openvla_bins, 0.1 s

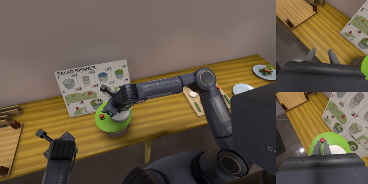R -169 89 736, -61 37 71, 26 -75 61, 10. L -364 238 663, -51 21 83, 57 -64 51, 45. Base. Camera 840, -2 -64 -77

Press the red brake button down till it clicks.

133 127 125 128 128 128 100 128 128 128 128 128 128 104 128 128 128
